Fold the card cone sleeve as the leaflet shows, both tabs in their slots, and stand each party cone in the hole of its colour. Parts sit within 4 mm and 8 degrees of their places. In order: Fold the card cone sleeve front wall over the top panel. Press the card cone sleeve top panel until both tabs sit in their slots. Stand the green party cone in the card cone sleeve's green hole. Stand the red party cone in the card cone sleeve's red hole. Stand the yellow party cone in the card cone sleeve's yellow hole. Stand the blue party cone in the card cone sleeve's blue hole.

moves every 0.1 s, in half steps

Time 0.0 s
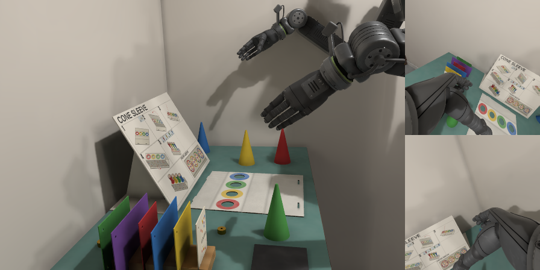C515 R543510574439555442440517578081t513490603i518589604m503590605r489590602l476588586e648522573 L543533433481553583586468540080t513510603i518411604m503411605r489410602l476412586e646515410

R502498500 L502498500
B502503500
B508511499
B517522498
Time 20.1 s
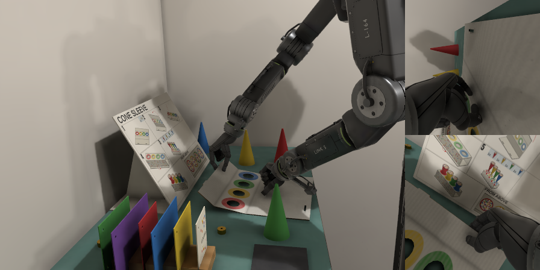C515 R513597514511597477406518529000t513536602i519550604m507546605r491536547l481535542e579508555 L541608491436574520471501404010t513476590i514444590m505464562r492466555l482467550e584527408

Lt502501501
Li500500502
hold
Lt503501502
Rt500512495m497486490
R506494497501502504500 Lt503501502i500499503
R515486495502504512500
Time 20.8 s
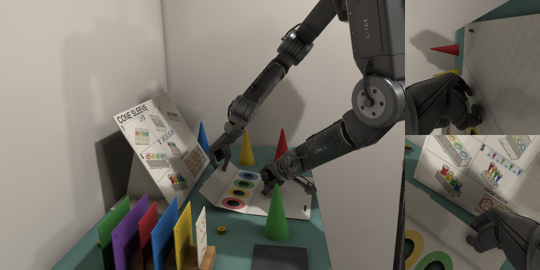C515 R513596513510597478406517529000t512536602i519550604m505546605r491536547l481535542e579508555 L541607491436574520471501404010t513477590i515445591m505464562r492466555l482467550e584527408

R529478491504504522500
R541470488508504529500 L503514495t504501502
R548464485509502535500t501510497i500493498m499484490
R552462482510502541500 Li499498503
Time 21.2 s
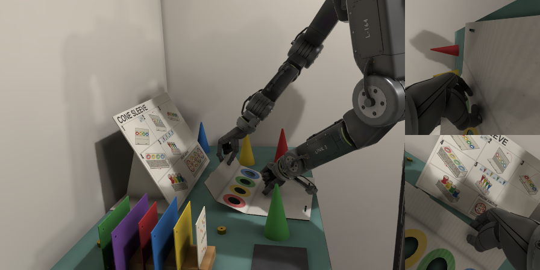C515 R518591512492598482405498532000t512538602i519550604m505547605r491536547l481535542e589511559 L541607491436574520471501404010t513477590i515445591m505464562r492466555l482467550e584527408

R555464479510500543500e577524508
R557470479511500545500e573522500 Lt505501502
R559476479511500545500t500507496i499492497m500482489e570522495 Li499497503
R559482479511500545500
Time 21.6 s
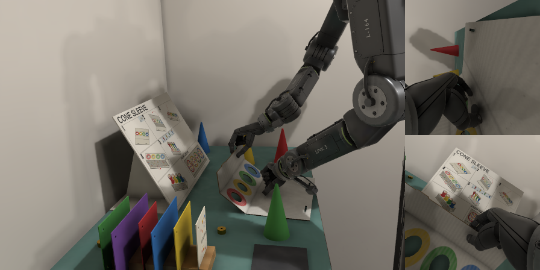C515 R526584509465593489410469530000t512538602i520550604m504547605r491536547l481535542e602515560 L541607491436574520470501404010t513477590i515445591m505464562r492466555l482467550e584527408

R561488478511498545500
R559492479512498544500m500483489 Lt506501502i499497504
R561498478512498542500i499494498 Li499496504
R563504478512498542500t501509497i499495498
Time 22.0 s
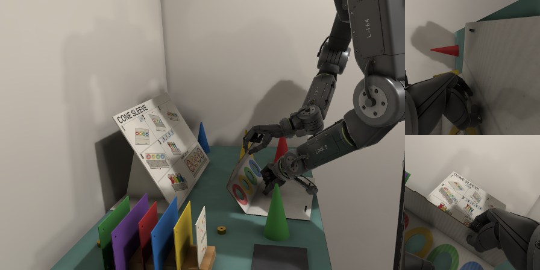C515 R535581506440580496422443526000t512536602i520548604m504546604r491536547l481535542e612518556 L542607491436574520470501404010t513477590i515445591m505464562r492466555l482467550e584527408

R561510480512498541500 Lt507501502
R552516484511500539500t501510496
R529524491508500531500m499484491e519524450
R500532500506500521500t501511495i499497499e511522451 Li499495504
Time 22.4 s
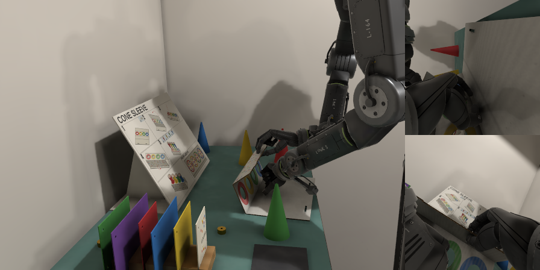C515 R541582504423564500437425522000t512536603i519547603m505546604r491536547l481535542e616522549 L542607491436574521470501405009t513477591i514445591m505464562r492466555l482467550e584527408

R483536505m499486492e500518459 Lt508502502
R475534507t501512495e488512470
R475524507499500492500
R473508509494500479500m498483490
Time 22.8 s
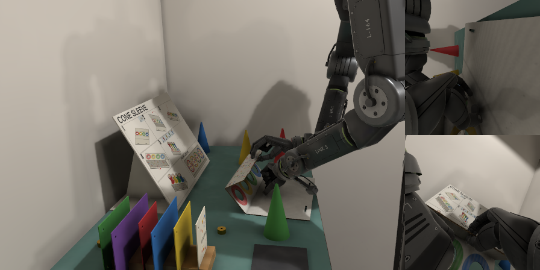C515 R537587505423564501438424521000t512535603i519547603m506547604r491536547l481535542e615525544 L542607491436574520470501405010t513477591i514445591m505464562r492466555l482467550e584527408

R473494507490500469500 Li499494504
R471484509489500463500m498483490 Lt509502502
R471484509489500463500
R467490510489500463500m500485491
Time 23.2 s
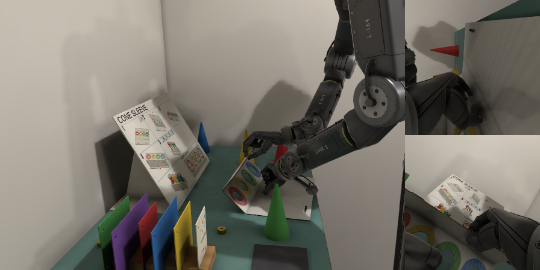C515 R532585507438578497424441526000t512535603i519547603m505545603r491536547l481535542e616522550 L542607491436574520470501405010t514477591i514445592m505464562r492466555l482467550e584527408

R465494511489500463500 Lt509502501
R465496511489500463500
R469496510490500467500t502513494m500485491 L497504494t509506502i498490503
R477498506493500475500 L494484491500504500500t509506502i498489503
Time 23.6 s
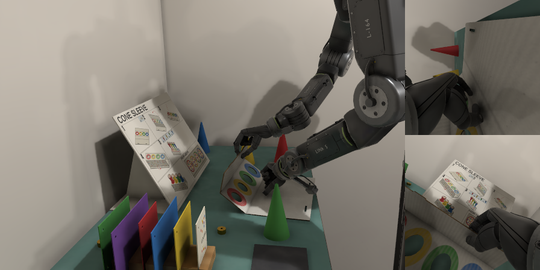C515 R527584509456590491413460529000t512535603i519547603m504545604r491536547l481535542e613520554 L541607491436574520470500405012t516477590i514440593m505464562r492466555l482467550e584527407

R480498504495500483500 L492476491500506500500t508509502i498487502
R478498504 L491478496500504500500t505514501i500492498
R463498511e470494502 L488486500t496514501i500492500
R444498519t500513495i500494498m500487492e457494498 L486492503t494514507i500492506
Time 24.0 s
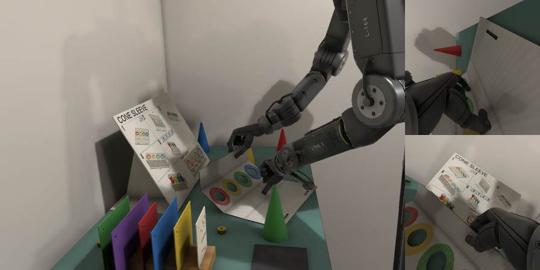C515 R522584510462592489411466530000t514535603i519549604m504543603r491536547l481535542e609519555 L539604490436574522468500405034t521493593i513428594m505464562r492466555l482467550e582527404

R424498527e444492494 L483494505t491508506i500495506
R408500530e437492490 L481496508t494503505i500496505
R404500532e434492486 L479496506t496501502
R408498530t499514494m500488492e434490484 L479494506
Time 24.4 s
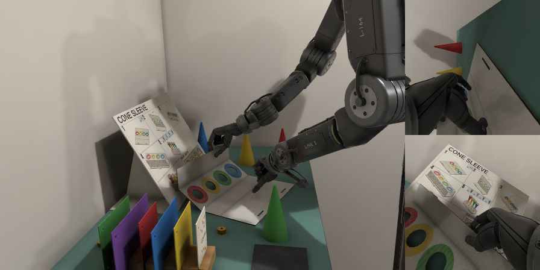C515 R505585516462592489411466530000t514535603i520549604m504543603r491536547l481535542e598518554 L535603492436574522468500405042t513498599i513423600m505464562r492466555l482467550e579527404

R423496525 L483494505
R446496516 L489496504
R469498510 L492504501
R489498504 L494516501
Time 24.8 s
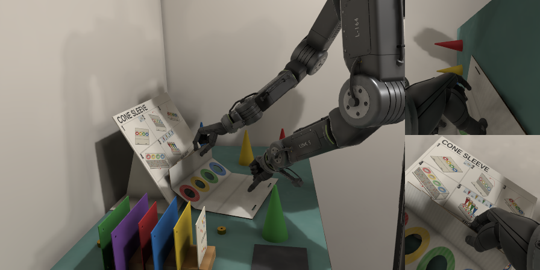C515 R496584519462592489411466530000t513535603i520548604m505544604r491536547l481535542e590516551 L533603492436574522468500405043t513499600i513422600m505464562r492466555l482467550e577527405

L498526500
L498528500
L500524500
L500516500
